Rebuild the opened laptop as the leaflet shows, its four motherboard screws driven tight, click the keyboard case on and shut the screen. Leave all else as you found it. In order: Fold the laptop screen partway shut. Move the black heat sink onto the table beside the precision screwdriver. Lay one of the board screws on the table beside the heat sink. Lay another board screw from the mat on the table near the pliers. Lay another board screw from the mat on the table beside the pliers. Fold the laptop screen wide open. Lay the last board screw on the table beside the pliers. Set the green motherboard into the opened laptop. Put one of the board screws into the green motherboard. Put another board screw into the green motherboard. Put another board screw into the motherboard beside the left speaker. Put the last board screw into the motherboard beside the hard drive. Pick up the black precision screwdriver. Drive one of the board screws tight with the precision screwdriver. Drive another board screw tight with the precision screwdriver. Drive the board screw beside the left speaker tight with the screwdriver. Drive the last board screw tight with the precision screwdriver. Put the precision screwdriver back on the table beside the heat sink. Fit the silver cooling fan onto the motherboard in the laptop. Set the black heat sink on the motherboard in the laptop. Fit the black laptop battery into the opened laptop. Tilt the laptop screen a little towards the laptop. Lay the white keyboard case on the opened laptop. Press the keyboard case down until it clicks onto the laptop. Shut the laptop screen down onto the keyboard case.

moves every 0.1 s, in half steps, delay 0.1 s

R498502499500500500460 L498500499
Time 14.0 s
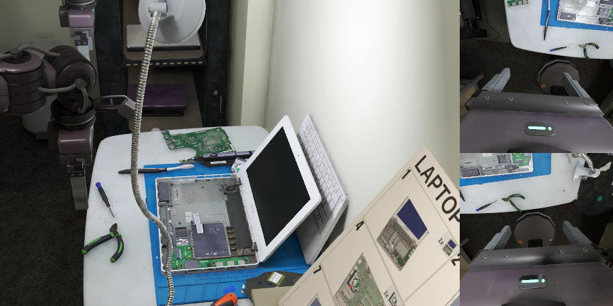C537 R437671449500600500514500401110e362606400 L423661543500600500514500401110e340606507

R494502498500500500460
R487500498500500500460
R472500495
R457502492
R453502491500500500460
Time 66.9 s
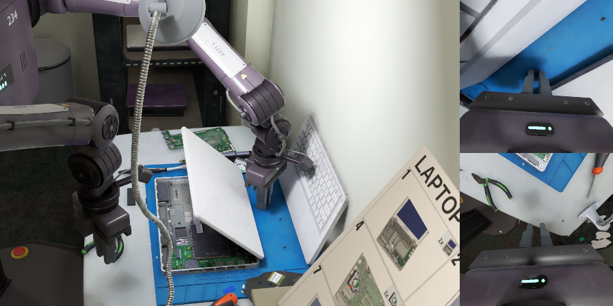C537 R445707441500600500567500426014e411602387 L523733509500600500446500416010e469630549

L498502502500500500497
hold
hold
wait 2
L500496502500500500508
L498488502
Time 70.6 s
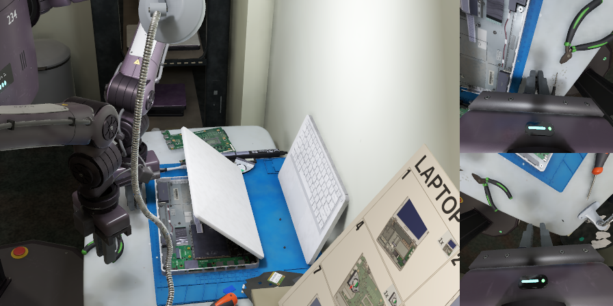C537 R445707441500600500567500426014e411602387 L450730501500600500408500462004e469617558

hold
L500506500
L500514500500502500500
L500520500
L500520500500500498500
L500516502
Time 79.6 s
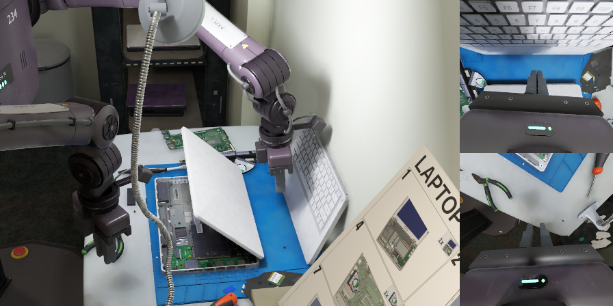C537 R445707441500600500567500426014e411602387 L529709497514599500503500400001e469621546

L438436501500528502500
L426446501500532500500
L422452500500534500500e489454546
L418456500500536502500e483444536
L416460500500536502500e481446532
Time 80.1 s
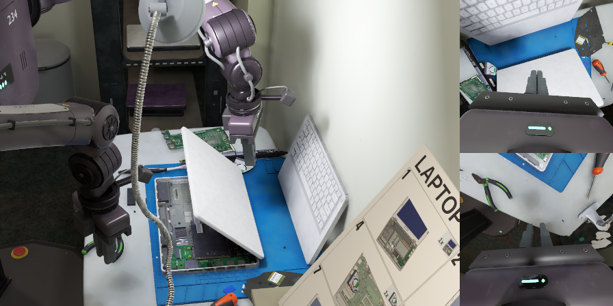C537 R445707441500600500567500426014e411602387 L511692497514599496474500403001e467608562

L416462500500536502500
L416468500500536502500
L416476500500536500500
L418484500500536500500
L418490500500536502500
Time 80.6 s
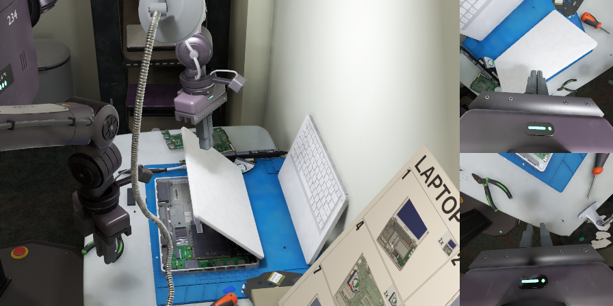C537 R445707441500600500567500426014e411602387 L485682496512599491440500420001e462598573

L418496500500536502500e492484508
L420502500500536500500
L426516501500532500500
L436532501500528502500
L446556501500524502500
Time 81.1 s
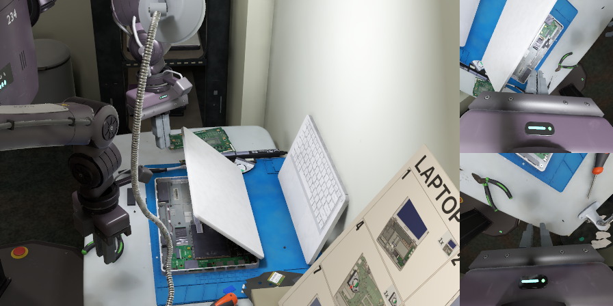C537 R445707441500600500567500426014e411602387 L464685495508599488418500443001e462598575

L456576501500520500500e514526478
L464594501500514500500
L472606501500512500500
L476610502500512500500
L476606502498510500500
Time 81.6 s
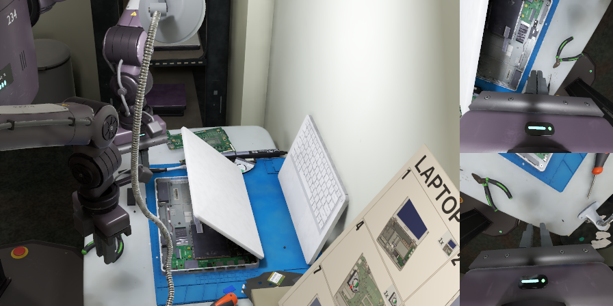C537 R445707441500600500567500426014e411602387 L456708495506599488410500456001e466608570

L478590502498508500500
L484572502500506500500
L488550502500504500500
L492532502
L496514502500502498500
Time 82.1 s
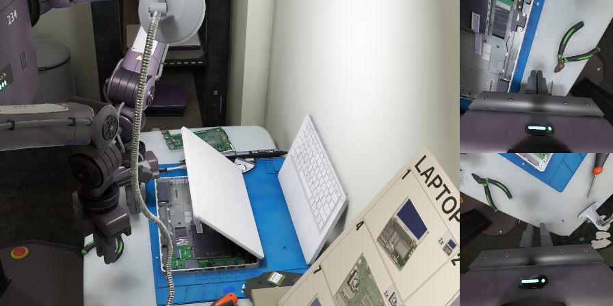C537 R445707441500600500567500426014e411602387 L451728495505599487408500461001e469622565

L498504502
hold
hold
hold
L500508500
L500514500498500500500
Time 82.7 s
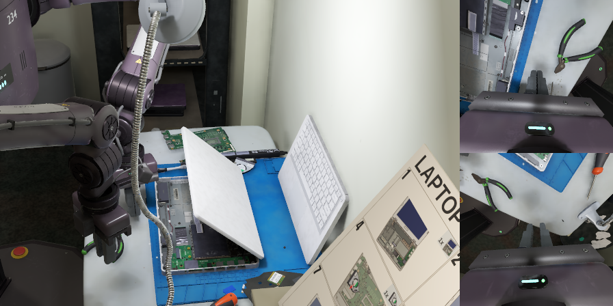C537 R445707441500600500567500426014e411602387 L451729495506599487408500462001e469623564

L500520502
L500522502
L498516502500500502500
L500508500
L500504500
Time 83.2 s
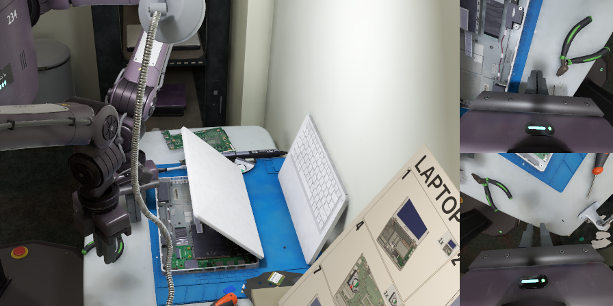C537 R445707441500600500567500426014e411602387 L451733495505599487408499462001e469626564

hold
hold
L498504502500500500513
L498502502
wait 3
L500502500
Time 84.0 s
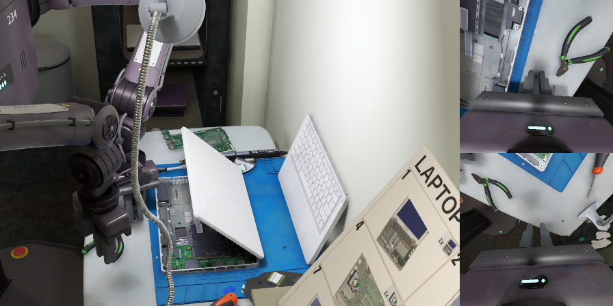C537 R445707441500600500567500426014e411602387 L451733495505599487408499462013e469626564

hold
hold
hold
L498496502
L498490502
L500482502
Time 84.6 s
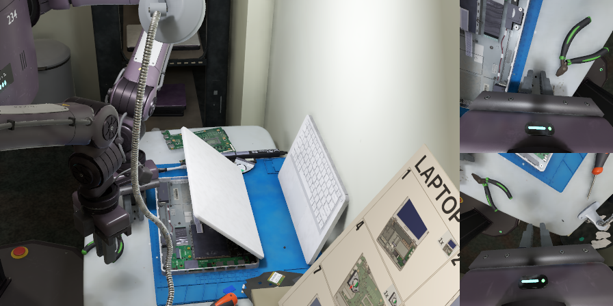C537 R445707441500600500567500426014e411602387 L451732494505599487408499462013e469626564

L502472502e500476500
L506458502500498498500e498462506
L508444500e498460506
L514430498498498500500e494454514
L518420496498496500500
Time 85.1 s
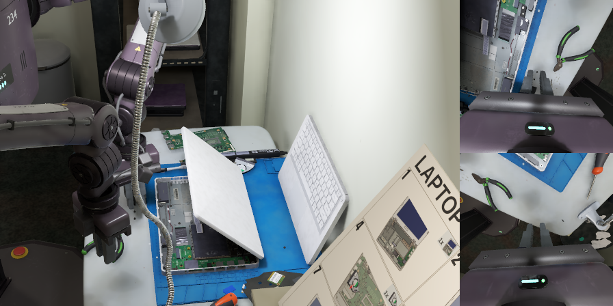C537 R445707441500600500567500426014e411602387 L452720494505599487408500461013e468619566

L520410496500494500500
L524400494500494500500
L526402495500494500500e484442514
L530408495500494498500e482442508
L542424491498492498500
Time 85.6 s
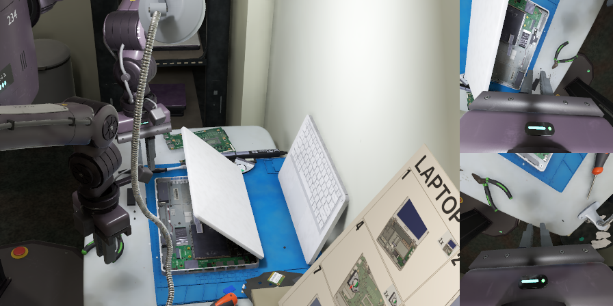C537 R445707441500600500567500426014e411602387 L459694492507599486410500456013e465605572

L556442487498488498500
L574462481498484498500
L586480478496482498500
L594500478496480498500e505496470
L600514476496478496500
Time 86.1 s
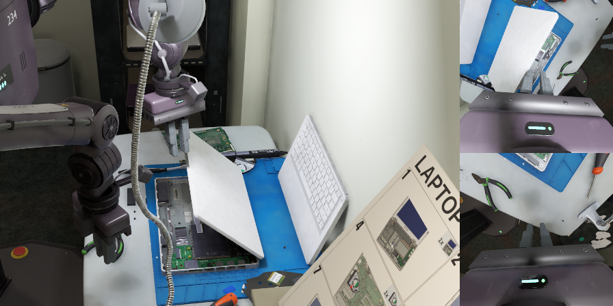C537 R445707441500600500567500426014e411602387 L482682487510598485419500442013e463599569

L602522476496478496500
L598532478496478496500
L594542478496480496500
L592550478496480496500
L590556478498480496500e507536434
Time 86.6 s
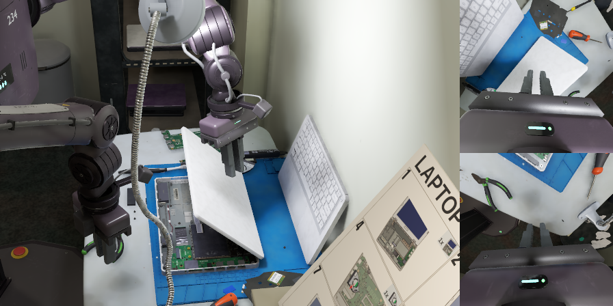C537 R445707441500600500567500426014e411602387 L507690481515598485431500428013e466604560

L586560478498482496500e501534430
L576564481496484496500
L566572485496486496500
L552580489498488496500
L536584491498492496500
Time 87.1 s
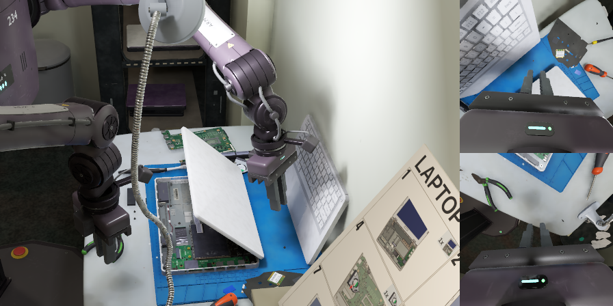C537 R445707441500600500567500426014e411602387 L529707476520597486443500418013e468617542

L522576494498496498500
L512564496500498498500
L506546498500498498500
L502528500
L500514502
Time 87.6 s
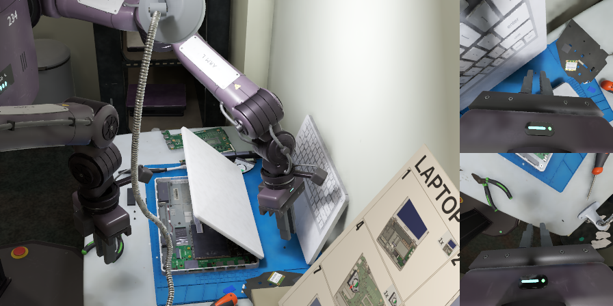C537 R445707441500600500567500426014e411602387 L534724475522597486446500416013e465632531

hold
hold
hold
L500504502
L500510502
L498518502
